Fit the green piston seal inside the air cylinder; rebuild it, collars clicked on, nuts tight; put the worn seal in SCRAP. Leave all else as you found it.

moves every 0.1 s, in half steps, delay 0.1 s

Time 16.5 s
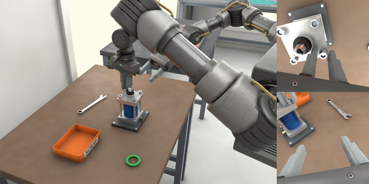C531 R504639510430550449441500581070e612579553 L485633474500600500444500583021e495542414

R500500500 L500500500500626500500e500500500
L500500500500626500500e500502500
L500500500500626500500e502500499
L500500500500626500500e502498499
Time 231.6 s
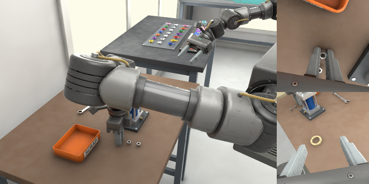C531 R550625526430550449441500581066e662573557 L479662431500600500527500596012e470567376

L501448504500464500500
L506428513500432500500
L512422517500404500500e518442511
L515420526500388500500e524434521
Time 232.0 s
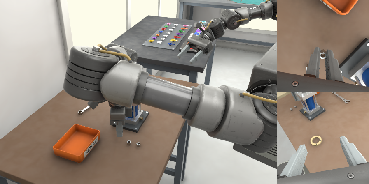C531 R550625526430550449441500581066e662573557 L480653432500600501503499600012e471562376

L518422534499384498500e531428527
L522428539499386498500e530442532
L525430542500384500500e535438534
L529436547500384500500e535450539
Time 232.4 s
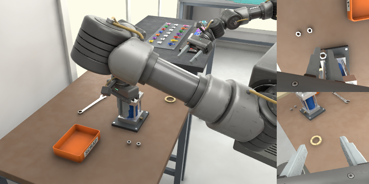C531 R550625526430550449441500581066e662573557 L483638438500600500431500572012e476549380

L531444553500384500500e537454546
L535464558500390500500e534470554
L535484558500396500500e526488557
L525512542502426499500
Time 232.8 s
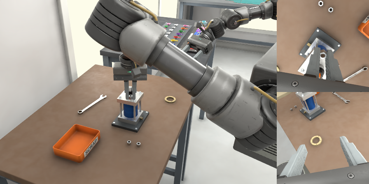C531 R550625526430550449441500581066e662573557 L490626449499600500400499500012e484539390

L511528519502460499500
L501524504502484499500
hold
hold
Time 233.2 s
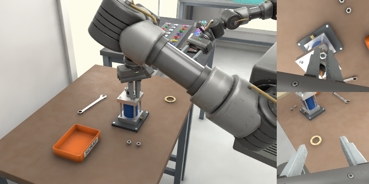C531 R550625526430550449441500581066e662573557 L493630455500600500407500464012e484542396

hold
L500500500
L498506501
L498514501
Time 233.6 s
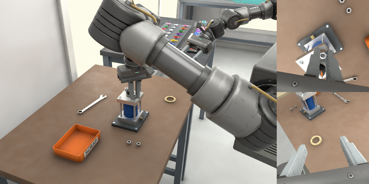C531 R550625526430550449441500581066e662573557 L493630455500600500407500464012e484542396

L500516500
hold
hold
L500502500500538500500
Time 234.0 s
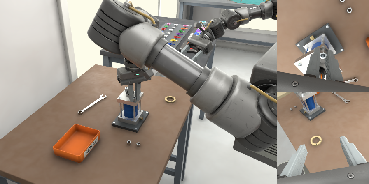C531 R550625526430550449441500581066e662573557 L493632455500600500407500464012e483544396

L500502500500578500500e510488503
L500502500500608500500
L500502500500618500500
L500502500500622500500e512480504
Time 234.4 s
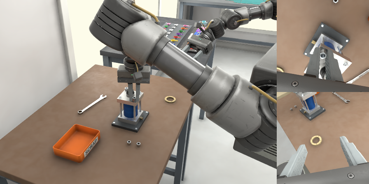C531 R550625526430550449441500581066e662573557 L493632455500600500402500519012e485542396

L500502500500624500500
L500502500500626500500
L500502500500624500500e517482505
L500502500500626500500
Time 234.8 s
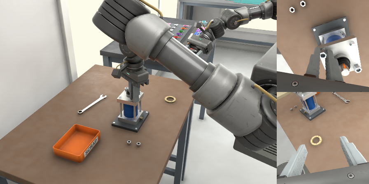C531 R550625526430550449441500581066e662573557 L493632455500600500452500588012e487538397

L500502500500624500500
L500502500500626500500e506494504
L500502500500626500500
L500502500500626500500
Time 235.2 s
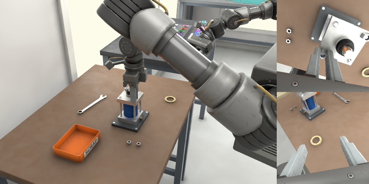C531 R550625526430550449441500581066e662573557 L493632455500600500526500597012e490535397

L500502500500624500500e498504501
L500502500500626500500
L500502500500624500500e493508498
L500502500500624500500
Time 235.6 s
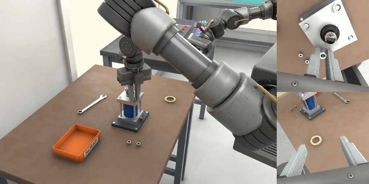C531 R550625526430550449441500581066e662573557 L493632455500600500595500531012e490535398

L500502500500626500500e500500500
L500502500500626500500e497502499
L500502500500624500500
L500502500500626500500e497502499
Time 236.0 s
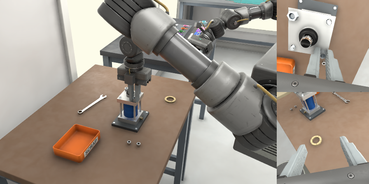C531 R550625526430550449441500581066e662573557 L493632455500600500590500456012e490535398

L500502500500624500500
L500502500500618500500
L500502500500604500500
L500502500500566500500
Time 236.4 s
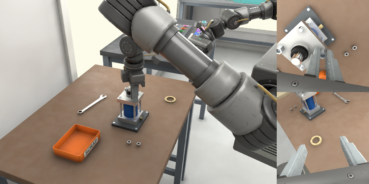C531 R550625526430550449441500581066e662573557 L493632455500600500525500403012e491534398

L500502500500526500500
hold
hold
L500502500500492500510
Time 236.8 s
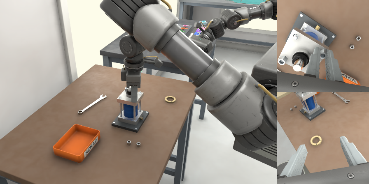C531 R550625526430550449441500581066e662573557 L493632455500600500495500400012e492533398

L500502500500480500509
L500502500500450500500
L500502500500418500500
L500500500500394500500
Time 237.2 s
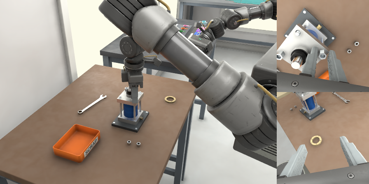C531 R550625526430550449441500581066e662573557 L493633455500600500511500401021e491534398

L500498500500380500500
L500498500500376500500
L500500500500374500500e486518496
L500500500500374500500
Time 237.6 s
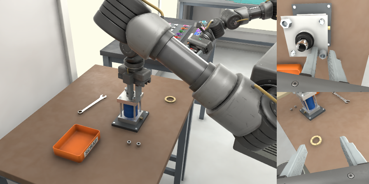C531 R550625526430550449441500581066e662573557 L493632455500600500586500448021e488538397

L500500500500374500500
L499500498500374500500e488516496
L499500498500374500500
L500498500501376502500
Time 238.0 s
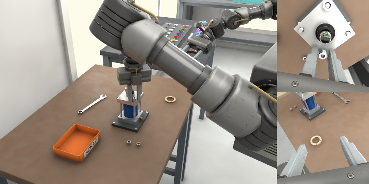C531 R550625526430550449441500581066e662573557 L493633455500600500597500524021e485542397

L500500500500374500500
L500500500500374500500e500502500
L500500500500374500500e504494501
L500498500500374500500
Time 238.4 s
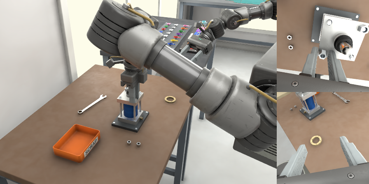C531 R550625526430550449441500581066e662573557 L493633455500600500534500594021e483545396

L502498499500374500500e500498500
L499502498500374500500e503494501
L500500500500372500500
L500500500500374500500e503498501
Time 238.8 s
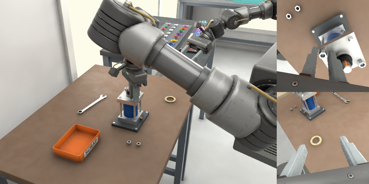C531 R550625526430550449441500581066e662573557 L493632455500600500448500585021e484544396

L500500500500374500500
L500498500500374500500e500500500
L502498499500376500500e503496501
L499500498500380500500e502496499
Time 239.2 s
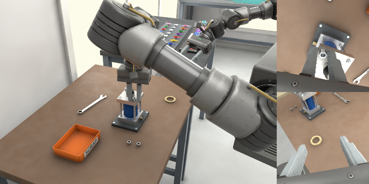C531 R550625526430550449441500581066e662573557 L493632455500600500401500514021e483545396

L500500500500394500500
L500500500500434500500
hold
L500500500500496500500
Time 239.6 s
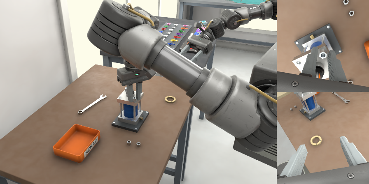C531 R550625526430550449441500581066e662573557 L493632455500600500410500455021e483545397

hold
hold
L500500500500500500479
hold
hold
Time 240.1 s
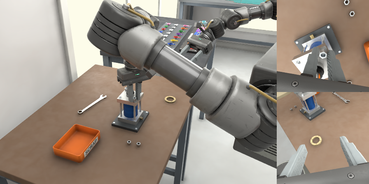C531 R550625526430550449441500581066e662573557 L493632455500600500411500453013e483545397

hold
hold
hold
L501500497500536500500
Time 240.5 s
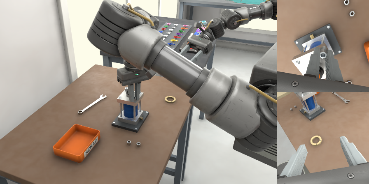C531 R550625526430550449441500581066e662573557 L493632455500600500411500453012e483545397

L501500497500574500500e508484497
L501500497500600500500
L501500497500612500500
L501500497500616500500e511482501
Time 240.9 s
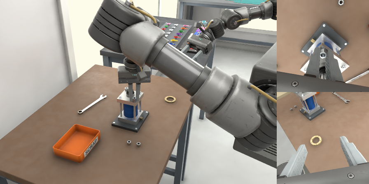C531 R550625526430550449441500581066e662573557 L493632455500600500400500504012e484543396

L499500498500618500500
L499500498500618500500
L499500498498618501500e514482504
L499500498498616501500
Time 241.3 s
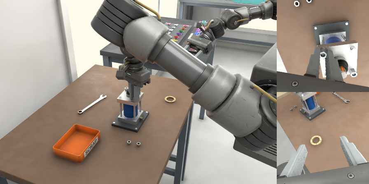C531 R550625526430550449441500581066e662573557 L493632455500600500436500577012e486540397

L499500498500616500500
L499500498500616500500e514480504
L499500498500618500500
L500500500500618500500
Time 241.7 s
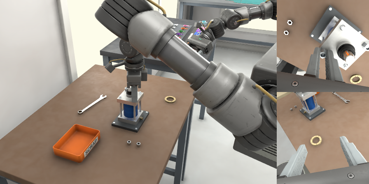C531 R550625526430550449441500581066e662573557 L493632455500600500512500599012e489537397

L500500500500618500500e503498501
L500500500500620500500
L500500500500618500500e496506499
L500500500500618500500
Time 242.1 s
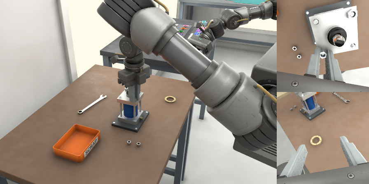C531 R550625526430550449441500581066e662573557 L493632455500600500582500558012e490535398

L500500500500618500500e497504499
L500500500500618500500
L500500500500616500500
L500500500500618500500e496504499
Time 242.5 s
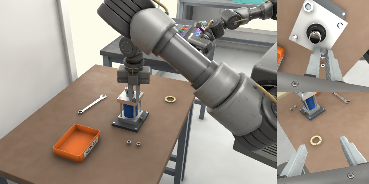C531 R550625526430550449441500581066e662573557 L493632454500600500599500489012e490535398

L500500500500618500500
L501500502500618500500
L502500499500614500500e497502499
L502500499500610500500
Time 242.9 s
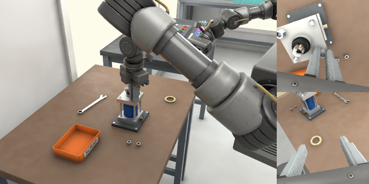C531 R550625526430550449441500581066e662573557 L493632455500600500551500414012e490534398

L502500499499600498500
L502500499499564498500
hold
hold
